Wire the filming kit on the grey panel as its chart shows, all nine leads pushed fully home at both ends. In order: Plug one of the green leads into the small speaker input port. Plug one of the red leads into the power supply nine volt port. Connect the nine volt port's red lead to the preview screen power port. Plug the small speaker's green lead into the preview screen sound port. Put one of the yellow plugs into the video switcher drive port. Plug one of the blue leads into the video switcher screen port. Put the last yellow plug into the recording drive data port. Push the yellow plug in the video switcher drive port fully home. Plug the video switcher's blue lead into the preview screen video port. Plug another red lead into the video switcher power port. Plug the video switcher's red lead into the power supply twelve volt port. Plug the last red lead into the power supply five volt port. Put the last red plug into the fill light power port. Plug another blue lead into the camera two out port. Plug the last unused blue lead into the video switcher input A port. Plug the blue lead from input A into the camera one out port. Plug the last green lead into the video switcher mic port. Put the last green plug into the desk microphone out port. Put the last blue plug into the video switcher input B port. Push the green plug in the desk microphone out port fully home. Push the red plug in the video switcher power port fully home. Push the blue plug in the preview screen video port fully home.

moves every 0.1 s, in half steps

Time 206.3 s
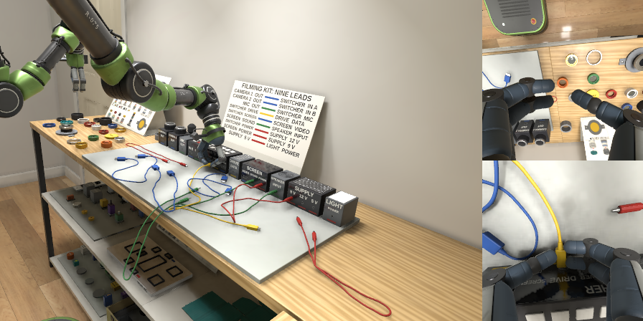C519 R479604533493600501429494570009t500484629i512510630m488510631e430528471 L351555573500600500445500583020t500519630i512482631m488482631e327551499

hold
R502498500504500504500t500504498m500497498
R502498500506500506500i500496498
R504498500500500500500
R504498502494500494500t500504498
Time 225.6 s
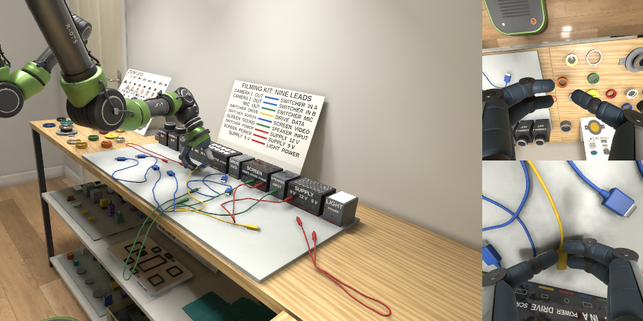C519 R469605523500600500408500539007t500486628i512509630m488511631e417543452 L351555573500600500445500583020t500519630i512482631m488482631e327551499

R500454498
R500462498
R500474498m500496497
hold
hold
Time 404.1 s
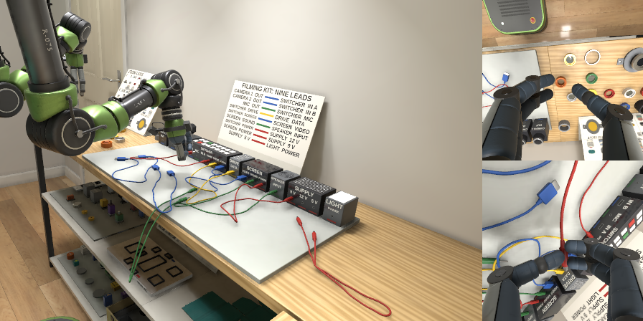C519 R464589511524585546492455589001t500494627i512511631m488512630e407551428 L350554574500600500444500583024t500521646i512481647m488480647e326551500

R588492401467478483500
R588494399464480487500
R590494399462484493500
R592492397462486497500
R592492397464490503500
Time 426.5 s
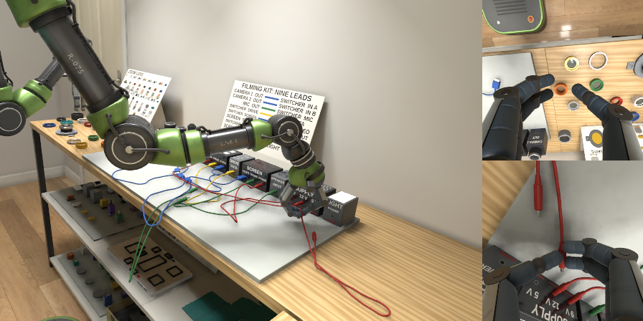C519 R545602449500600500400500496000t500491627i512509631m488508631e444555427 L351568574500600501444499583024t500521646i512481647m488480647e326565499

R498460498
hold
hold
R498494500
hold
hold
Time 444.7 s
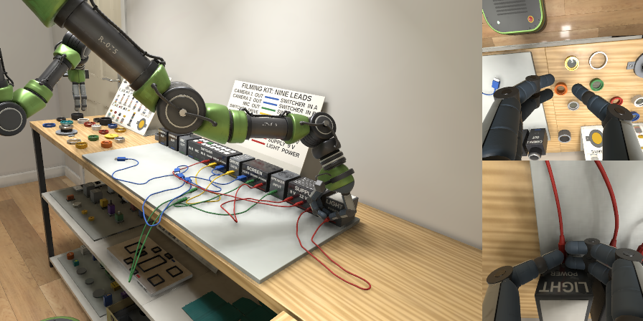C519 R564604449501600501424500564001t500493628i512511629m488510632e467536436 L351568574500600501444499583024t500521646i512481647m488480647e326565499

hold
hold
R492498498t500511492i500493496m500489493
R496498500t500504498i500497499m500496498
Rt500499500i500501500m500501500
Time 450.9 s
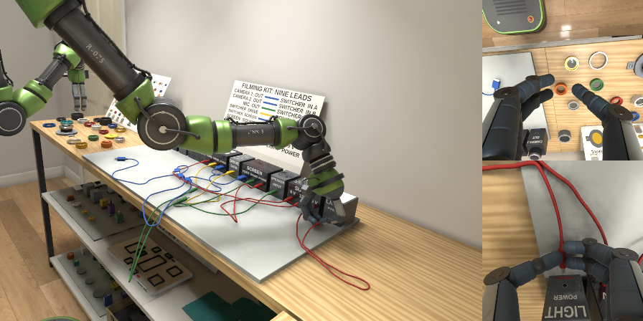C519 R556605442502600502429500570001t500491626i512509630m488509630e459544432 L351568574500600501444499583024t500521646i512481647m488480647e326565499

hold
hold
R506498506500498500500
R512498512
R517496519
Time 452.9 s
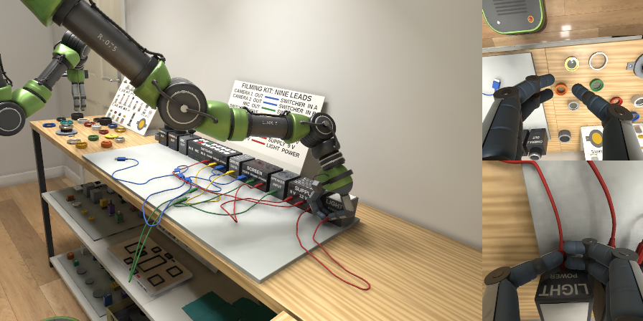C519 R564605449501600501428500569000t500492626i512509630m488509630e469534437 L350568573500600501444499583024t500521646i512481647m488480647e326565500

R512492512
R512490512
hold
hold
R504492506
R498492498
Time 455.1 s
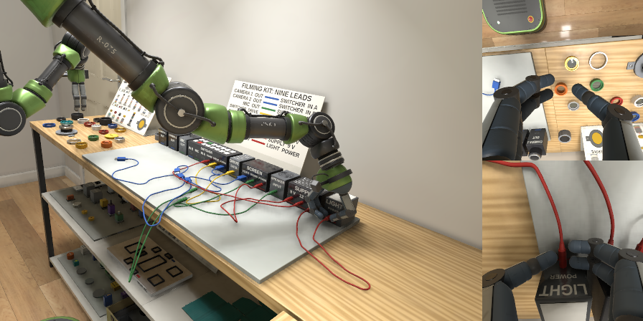C519 R563605449502600502428500569015t500484628i512516631m488516631e467536436 L351568574500600501444499583024t500521646i512481647m488480647e326565499

hold
R496494498t500495501i500504500m500504500
R492480492t500494501i500505500m500505500
R483464485
R467448475500498500500
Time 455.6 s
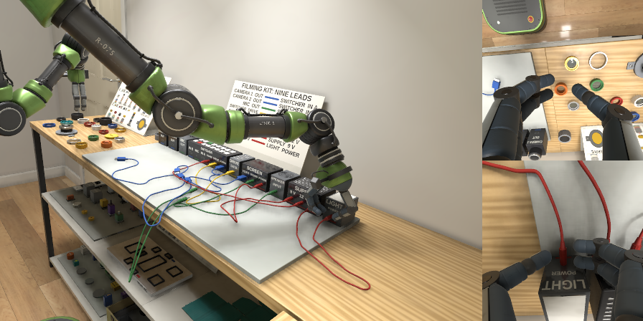C519 R562601448502600502428500569027t500477630i512521631m488521631e466537436 L351568574500600501444499583024t500521646i512481647m488480647e326565499

R447440470500496500500t500499500
R426438489500490502500
R409440519498482502500
R394444550498472502500
R383450570498466504500
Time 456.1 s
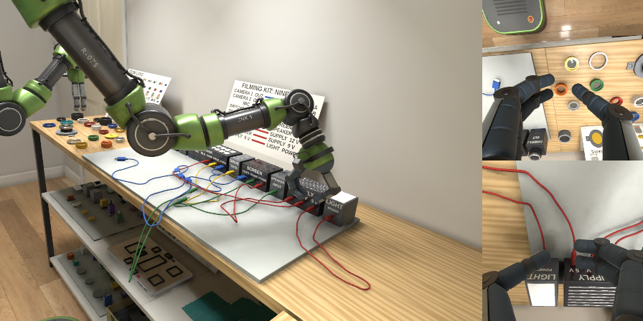C519 R547590449502600501421501562028t500477630i512522631m488522631e453548433 L351568573500600501444499583024t500521646i512481647m488480647e326565499

R375458579498462504500
R373464583498460502500
R371472583498458502500
R373478585500456502500
R373486585500456502500
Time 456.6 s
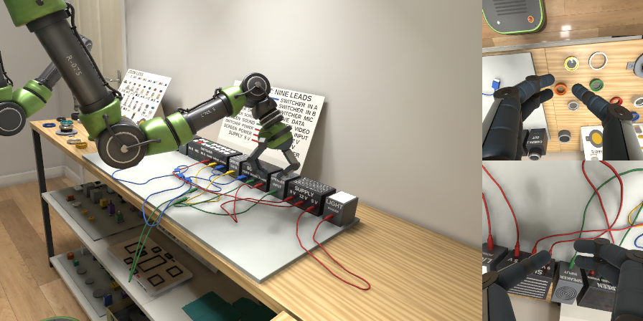C519 R523584465501600500408501538028t500477630i512522631m488522631e436557434 L350568574500600501444499583024t500521646i512481647m488480647e326565499

R373490587500456502500
R375494587500456502500
R375496585500456502500
R375500585502456502500
R375506583502456502500
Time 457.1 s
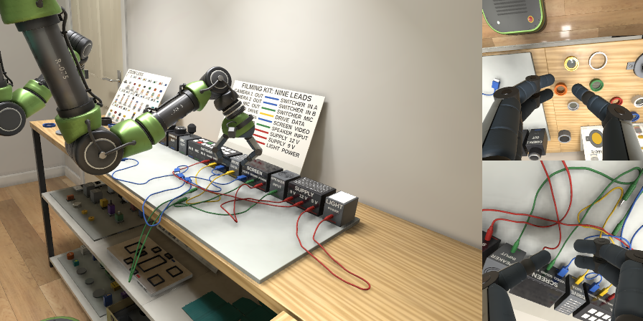C519 R499583482500600500400500510028t500477630i512522631m488522631e422562433 L350568574500600501444499583024t500521646i512481647m488480647e326565499

R379510584502456500500
R381516582500456500500
R389520578500458500500
R397524570500462502500
R410524563502466502500
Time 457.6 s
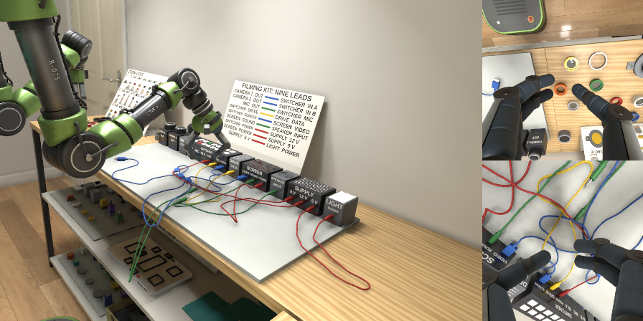C519 R477587498501600500402501482028t500477630i512522631m488522631e412564431 L350568574500600501444500583024t500521646i512481647m488480647e326565499

R420524553502470502500
R432522544502474502500
R443520534500480502500
R455518526500484502500
R465512521502488500500
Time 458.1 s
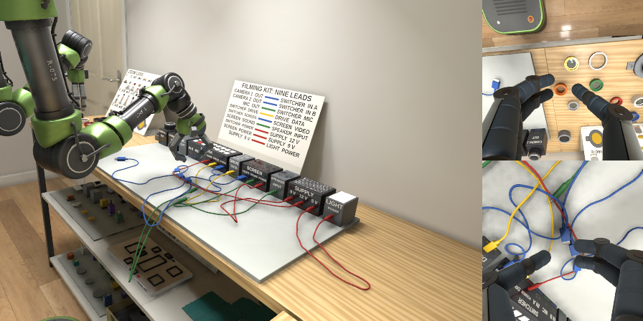C519 R465591506500600500406500467028t500477630i512522631m488522631e409564429 L350568574500600500444500583024t500521646i512481647m488480647e326565499

R478508511502492500500
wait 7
R500500498
hold
hold
Lt500502501i500497501m500497501
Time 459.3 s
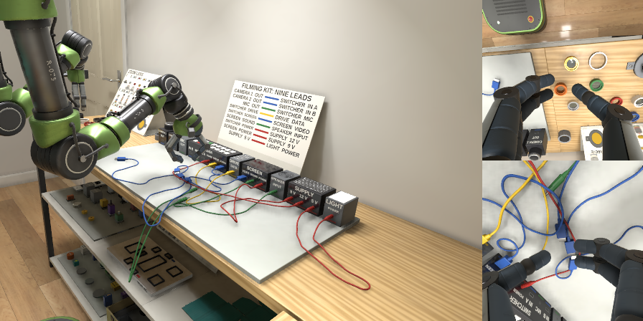C519 R463592507500600500407500464028t500477630i512522631m488522631e408564429 L350568574500600500444500583024t500521646i512480647m488480647e326565499

R500498498 Lt500515504i500484504m500485504
Lt500534504i500465504m500468504
Lt500545499i500459500m500455499
Lt500535497i500462496
Lt500522495m500476495
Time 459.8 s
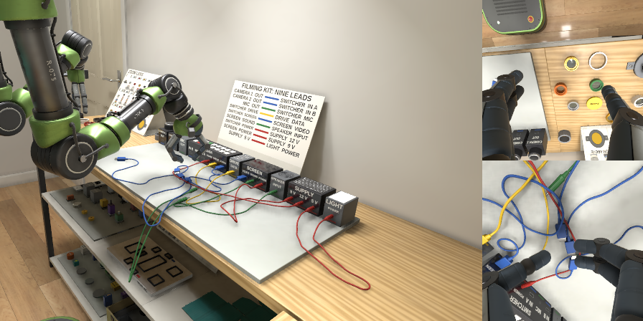C519 R463592507500600500407500464028t500477630i512522631m488522631e408564429 L350568574500600500444500583118t500569648i512433649m488434649e326565499

Lm500489497
hold
hold
Lt500494500i500501499m500504500
Lt500481505i500515504m500517505
Lt500470506i500521505m500520505
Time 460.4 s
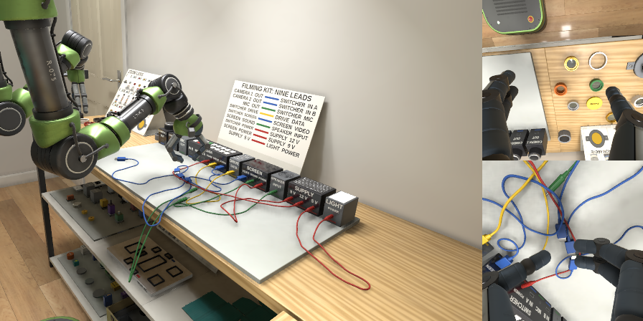C519 R463592507500600500407500464028t500477630i512522631m488522631e408564429 L350568574500600500444500583118t500567647i512431648m488432648e326565499

Lt500470504i500521505m500521504
Lt500471500i500521502m500521502
Lt500479498i500521501m500521501
Lt500484496i500520500m500521499
Lt500488495i500516498m500516498
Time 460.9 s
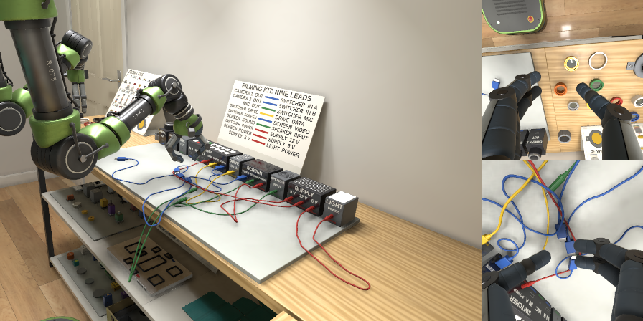C519 R463592507500600500407500464028t500477630i512522631m488522631e408564429 L350568574500600500444500583045t500526649i512464653m488465652e326565499

Li500511498m500511498
Li500508497m500508497
Lt500499500i500507497m500507497
Li500506497m500506497
Li500505497
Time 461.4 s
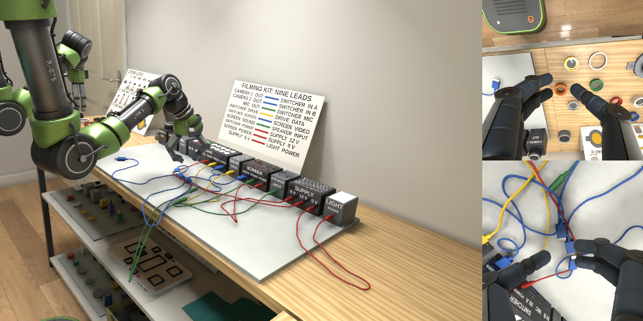C519 R463592507500600500407500464028t500477630i512522631m488522631e408564429 L350568574500600500444500583023t500519646i512479648m488480648e326565499

hold
R500498496 L500500498t500512498i500487497m500486497
R503490484500506500500 L508500496504494494500t500515487i500486484m500486484
R507480470500512500500 L518502493507486486500t500511484m500489484
R512468450500520500500 L532504489511478476500t500503488i500497489m500497489
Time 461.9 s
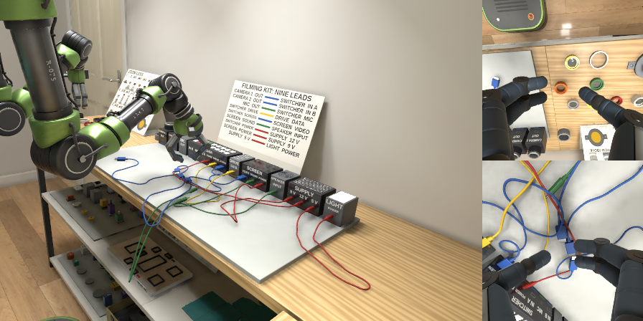C519 R464591506500600500406500466028t500477630i512522631m488522631e408564428 L352568574502600502442500581043t500531635i512471634m488471634e326565499

R514460434500526500500 L543506486513470470500t500494494i500506496m500506496
R519452419500532500500 L553506482515464463500t500499498i500501499m500501499
R522446405500540502500 L559506478516458455500t500491496i500507498m500507498
R526444393498546502500 L565508474514452448500t500498499i500501499m500501499
R526444383498550502500 L567510472512450444500t500492497i500506498m500506498
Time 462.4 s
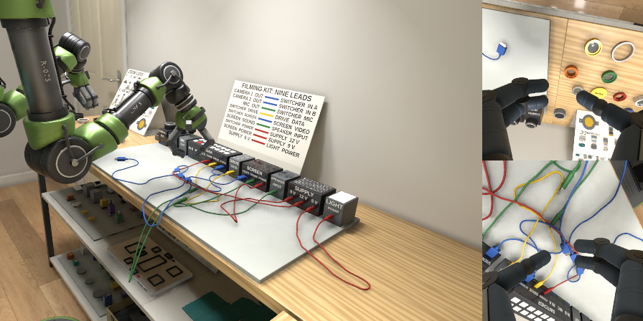C519 R468582490499600501401499488028t500477630i512522631m488522631e406565424 L362570571525596515425509566032t500525628i512476630m488476630e322565493

R529448377498552500500 L569512469506448444500t500499502i500501501m500501501
R529450375498552500500 L567512466500448442500t500497500i500503500m500503500
R529454375498552500500 L565512462494446442500t500502502i500499501m500499501
R528458379498552500500 L563512462490446444500
R526466385498550500500 L560512460486444445500
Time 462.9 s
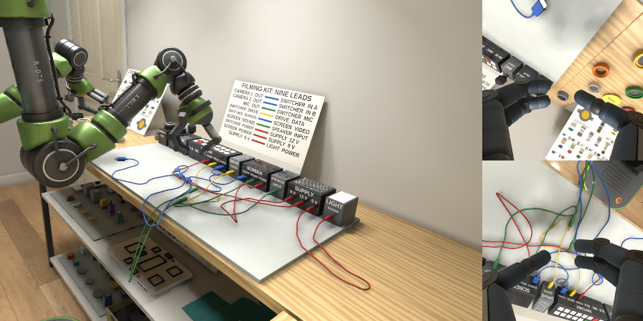C519 R473573467499600501402499522028t500477630i512522631m488522631e405565421 L376572565551581529416540537029t500523629i512477630m488477630e315564485

R526472393498548500500 L558512460480444445500
R522480403498544500500 L554512460476444447500
R519484413498538498500 L550512460472442449500
R515488426498532498500 L547510462468442453500
R512492438498528500500 L545510462464440457500
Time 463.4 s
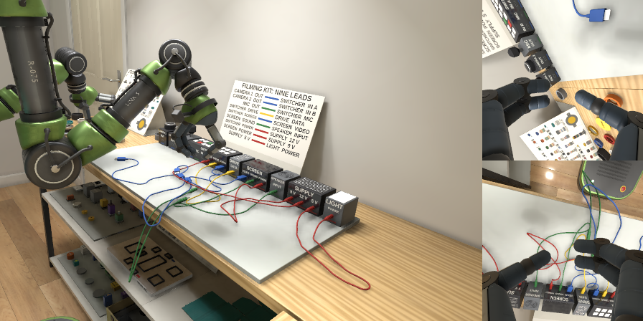C519 R478569448500600501413499549028t500477630i512522631m488522631e405565419 L388574557563566541428570497030t500524629i512477630m488477630e309563482

R510494450498522500500 L543508464461440459500
R507496462498516500500 L543508464457438462500
R505498476498510500500 L543510466455438466500
R501498486 L543510466453438470500
L545512466451438474500
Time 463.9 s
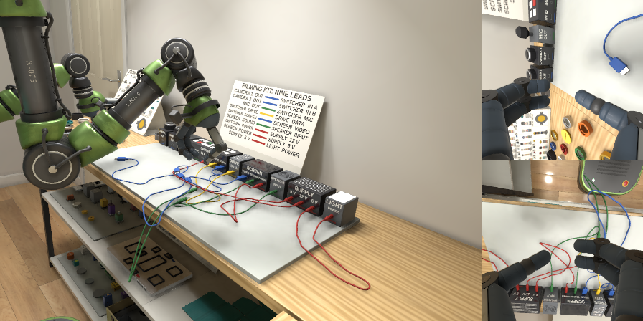C519 R480568441500600500419500558028t500477630i512522631m488522631e406565419 L397576551560563549458577452030t500524629i512477630m488477630e309563484

L545512464449438478500
L547512464449438482500
L549512464446438488500
L551512464446438492500
L553512464446440496500
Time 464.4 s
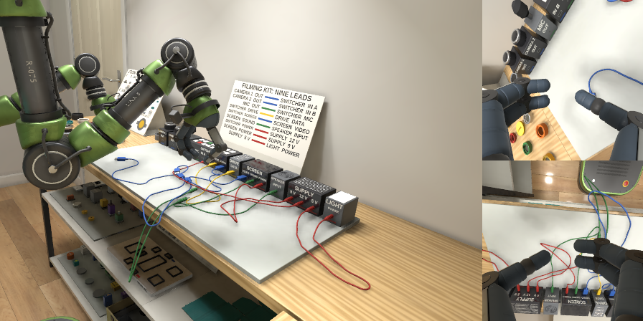C519 R480568441500600500419500558028t500477630i512522631m488522631e406565419 L406579544547574549494557418030t500524629i512477630m488477630e315565490

L557512464448440498500
L559512464450438502500
L561512464452436506500
L561512466454436508500
L563512466456436510500
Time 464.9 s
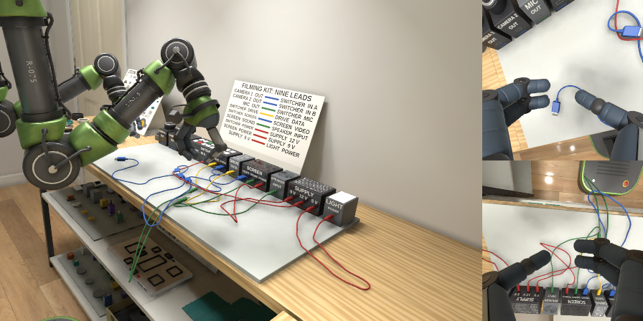C519 R480568441500600500419500558028t500477630i512522631m488522631e406565419 L417582537527589537531528409030t500524629i512477630m488477630e328565498

L563514466458434512500
L565516466462432513500
L565518466464430513500
L565520466468428511500
L565522466472428509500
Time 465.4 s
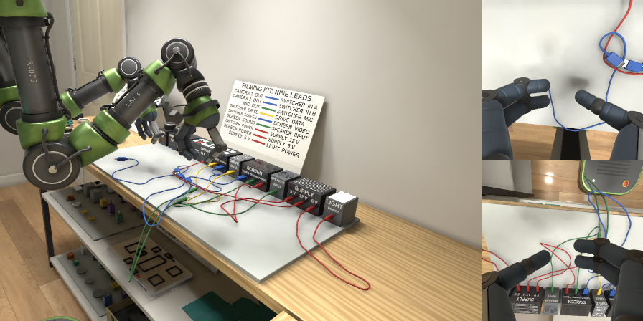C519 R480568441500600500419500558028t500477630i512522631m488522631e406565419 L430586531505598520568511428030t500524629i512477630m488477630e342563503

L565526468476428507500
L565526468480430503500
L561526470484436499500
L557526470486442497500
L551522474490448494500
